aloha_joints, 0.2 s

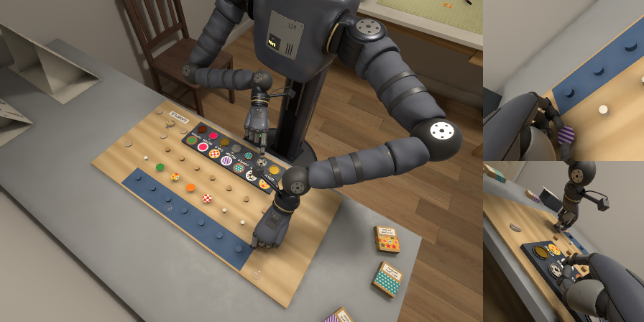R joints 40 15 -89 128 -10 -84 64, 343 108 852, 28 19 -94, 77 53 34, 0, tips 33 78 94, 29 110 122, 5 41 64, -10 37 58, -22 37 55. L joints 84 61 -105 102 45 -51 69, 576 320 836, 0 0 -100, -99 -13 0, 11, tips 17 -28 106, 18 -64 108, 6 -44 71, -10 -40 63, -21 -40 57. Torso joints 664. Base. Camera 785 420 1582, -41 -36 -84, -67 74 1
[1.458, 1.067, -1.841, 1.785, 0.794, -0.886, 1.205, 0.12, 0.017, -0.028, 0.106, 0.018, -0.064, 0.108, 0.006, -0.044, 0.071, -0.010, -0.040, 0.063, -0.021, -0.040, 0.057, 0.701, 0.258, -1.552, 2.237, -0.167, -1.474, 1.116, 0.00, 0.033, 0.078, 0.094, 0.029, 0.110, 0.122, 0.005, 0.041, 0.064, -0.010, 0.037, 0.058, -0.022, 0.037, 0.055, 0.664, 0.000, 0.000, 0.000]

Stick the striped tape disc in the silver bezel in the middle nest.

[1.472, 1.076, -1.833, 1.797, 0.810, -0.902, 1.192, 0.10, 0.017, -0.028, 0.106, 0.018, -0.063, 0.107, 0.006, -0.044, 0.070, -0.010, -0.040, 0.063, -0.021, -0.040, 0.056, 0.722, 0.342, -1.545, 2.294, -0.129, -1.418, 1.099, 0.00, 0.033, 0.078, 0.094, 0.029, 0.109, 0.121, 0.005, 0.040, 0.065, -0.009, 0.037, 0.059, -0.021, 0.037, 0.055, 0.664, 0.000, 0.000, 0.000]
